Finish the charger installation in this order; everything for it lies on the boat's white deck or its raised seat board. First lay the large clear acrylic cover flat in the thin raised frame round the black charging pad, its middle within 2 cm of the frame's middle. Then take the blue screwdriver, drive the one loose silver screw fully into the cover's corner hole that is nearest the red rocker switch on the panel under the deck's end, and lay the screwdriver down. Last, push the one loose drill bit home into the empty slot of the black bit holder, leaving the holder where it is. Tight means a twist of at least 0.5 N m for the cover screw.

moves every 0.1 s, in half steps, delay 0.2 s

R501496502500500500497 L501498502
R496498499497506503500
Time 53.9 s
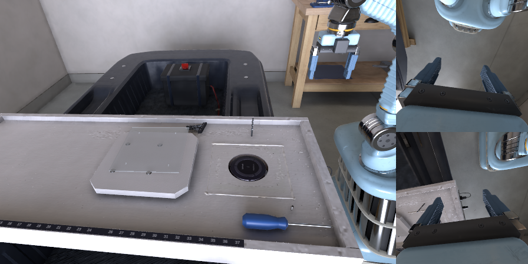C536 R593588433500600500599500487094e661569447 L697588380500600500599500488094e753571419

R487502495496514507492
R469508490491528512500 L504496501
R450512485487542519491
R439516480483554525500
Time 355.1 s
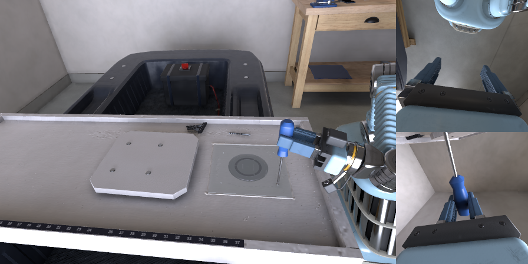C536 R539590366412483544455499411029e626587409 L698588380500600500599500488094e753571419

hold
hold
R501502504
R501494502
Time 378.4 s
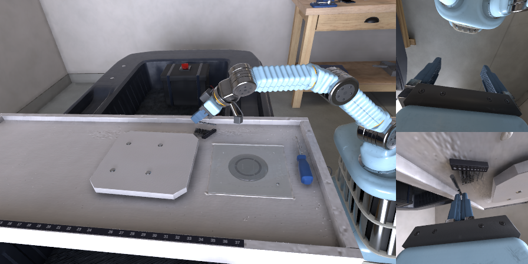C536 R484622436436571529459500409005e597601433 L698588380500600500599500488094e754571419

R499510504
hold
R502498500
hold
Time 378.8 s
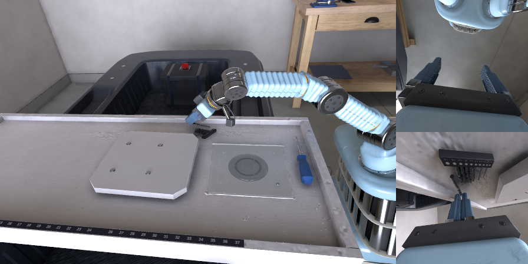C536 R482625437436571530457500410005e596603433 L698588380500600500599500488094e754571419

hold
hold
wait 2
R504500501
R506504500
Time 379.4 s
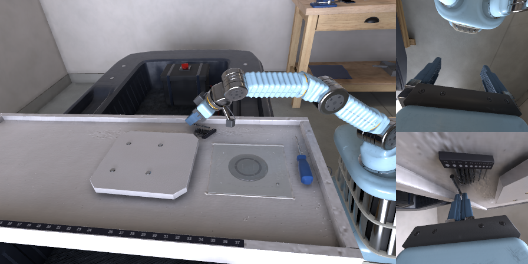C536 R482625437436571530457500410005e595603433 L698588380500600500599500488094e754571419

R509504498
R509504498
R507502498
R506498500
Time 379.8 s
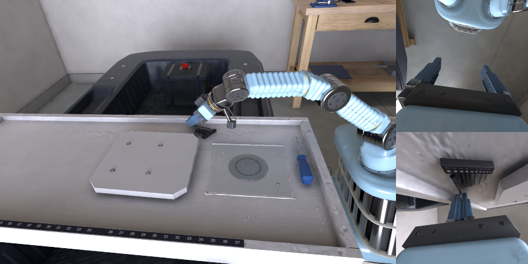C536 R483626436436571530457500410005e597601433 L698588380500600500599500488094e754571419

hold
R504496501
hold
hold
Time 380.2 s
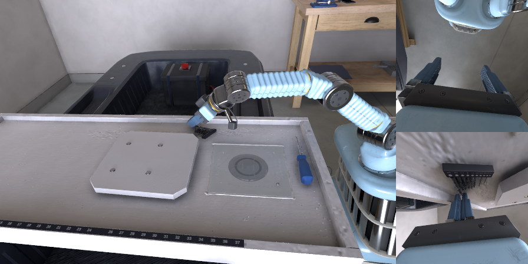C536 R483627436436571530457500410005e598600433 L698588380500600500599500488094e754571419

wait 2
R504496501
R506496500
R508496500
R508496500
R506496500
R507496498
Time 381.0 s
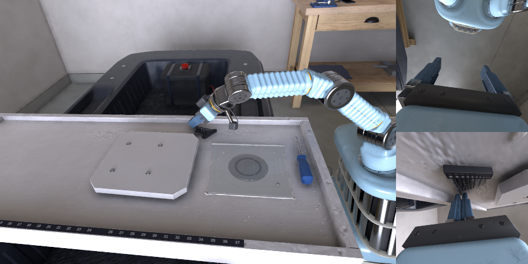C536 R484627436436571530457500410005e599599433 L698588380500600500599500488094e754571419

R507496498
hold
hold
hold
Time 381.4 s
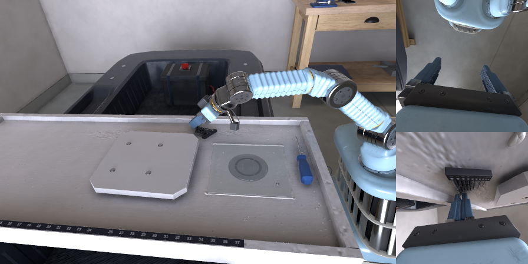C536 R485627435436571530457500410005e600598433 L698588380500600500599500488094e754571419

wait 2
R503496503500500500510
R503496503500500500508
hold
R502496500
hold
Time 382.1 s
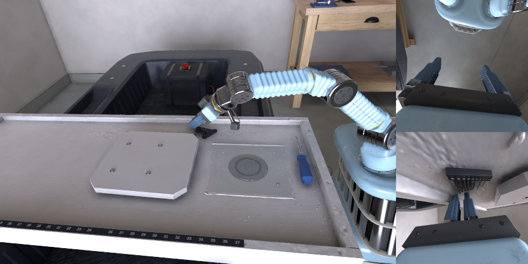C536 R485627435436571530457500410013e600597433 L698588380500600500599500488094e754571419

hold
hold
hold
R502490500
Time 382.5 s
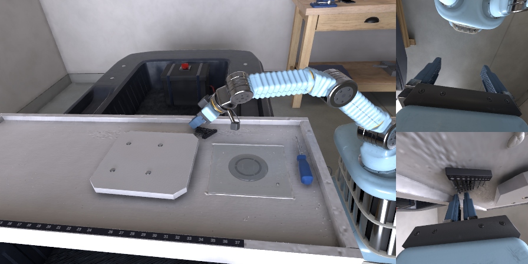C536 R485627435436571530457500410013e600597433 L698588380500600500599500488094e754571419

R502480500
R502468500500496500500
R502464500500490500500
R502466499500478500500
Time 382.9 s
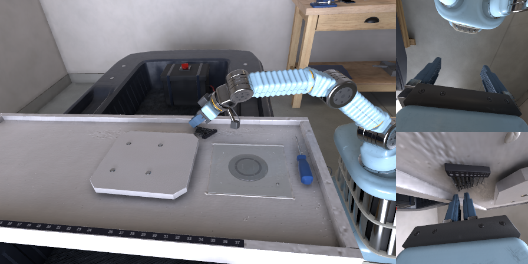C536 R485624435436571530458500409013e600598433 L698588380500600500599500488094e754571419

R503474495500466500500
R506484493500456498500
R506490491500448498500
R507492489500446500500
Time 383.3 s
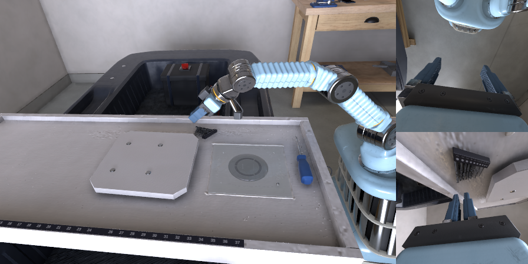C536 R485619434432572516478500402013e603594438 L698588380500600500599500488094e754571419

R507490489500446500500
R509490490500446500500
R508490492500444498500
R511490490500444500500
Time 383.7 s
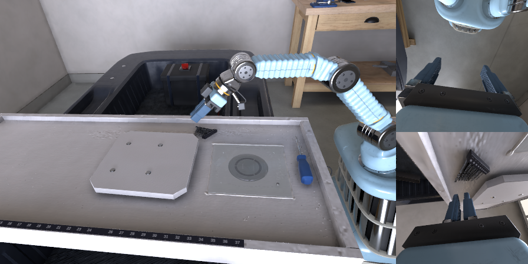C536 R486619432431572490516501401013e605591445 L698588380500600500599500488094e754571419

R511492490500444500524
R515496489500444498500
R517500492500446498500
R512500495500464498500e464544522
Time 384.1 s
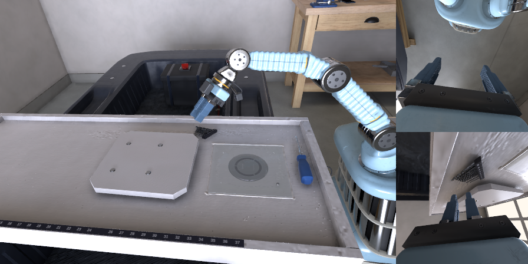C536 R489617429441573464553501415035e600596451 L698588380500600500599500488094e754571419

R506498500e481526520
R504496501e492512516
R504496501500500500500e497506514
Re497506512
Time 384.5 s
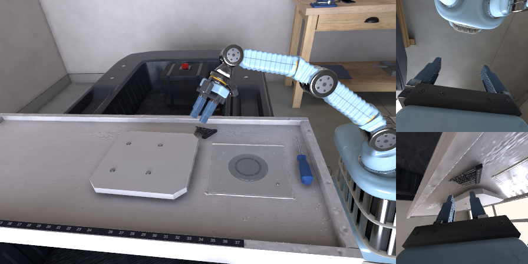C536 R490618428448573456565501424037e596601455 L698588380500600500599500488094e754571419

hold
Re495508513
R506500500500490500540
R514504495500470500540
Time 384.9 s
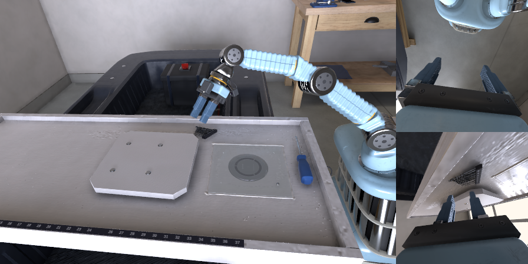C536 R490618428448573456566501425037e596602457 L698588380500600500599500488094e754571419

R520514493500460498540e443582471
R519524490500466498533e452574469
R514526495500478498500e475540485
R509516498e494504507
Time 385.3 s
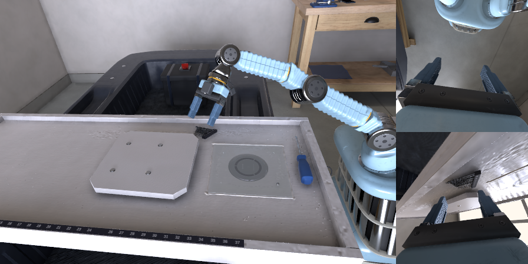C536 R492621427459574446580500440088e588614454 L697588380500600500599500488094e754571419

R504508501e502492515
Re503492511
hold
hold
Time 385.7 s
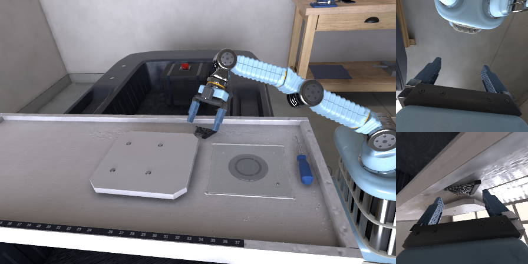C536 R493624427462574444583500444092e588614456 L698588380500600500599500488094e754571419

hold
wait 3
R503498503500504502500
R506502501500508500500
R510508502500508500500
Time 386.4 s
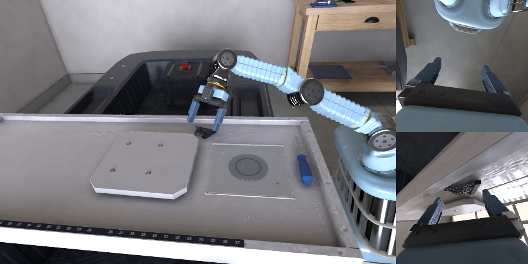C536 R493624427462574445582500443092e589611458 L697588380500600500599500488094e754571419

R506516501
R503512503
R502506500
hold
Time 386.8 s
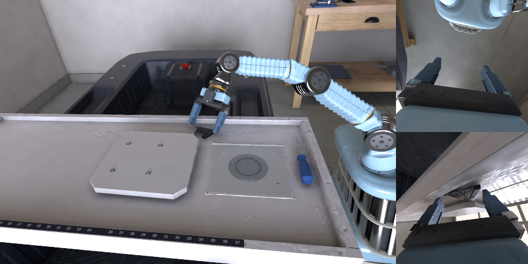C536 R494627427460574446580500440092e594605462 L698588380500600500599500488094e754571419

hold
hold
R502496500500500500492
hold
hold
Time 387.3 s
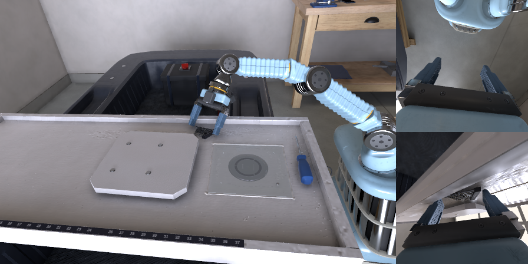C536 R494628427460574446580500440088e594605463 L698588380500600500599500488094e754571419

hold
R503496503500500500496
hold
hold
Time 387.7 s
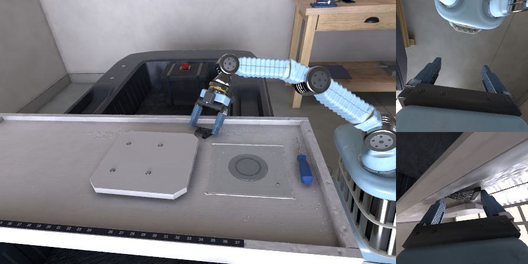C536 R494628427460574446580500440080e594605463 L698588380500600500599500488094e754571419

R502496500
hold
hold
hold
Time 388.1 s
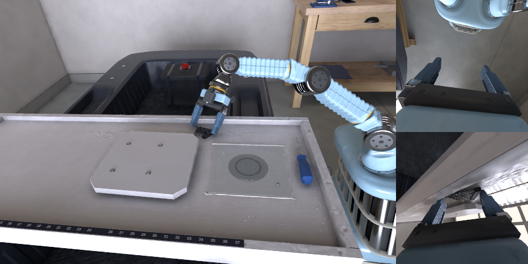C536 R494628427460574446580500440080e594605463 L698588380500600500599500488094e754571419

R502496500500500500496
hold
hold
hold
R503496503500500500496
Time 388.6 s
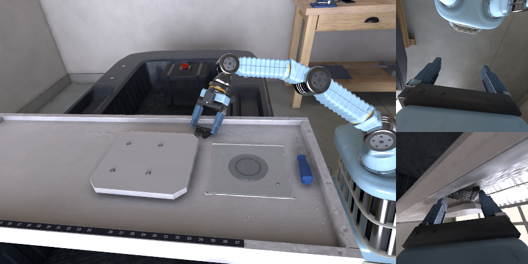C536 R494628427460574447580500440076e594605462 L698588380500600500599500488094e754571419

hold
hold
R502496500
hold
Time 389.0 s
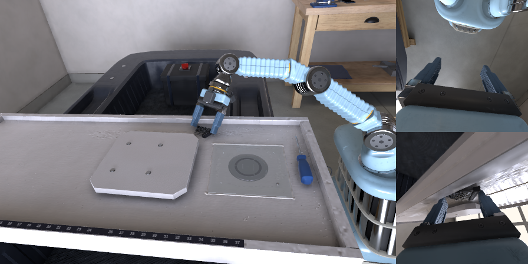C536 R494628427460574447580500440073e594605462 L698588380500600500599500488094e754571419

hold
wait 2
R502496500498500500497
hold
R504496501500500500495
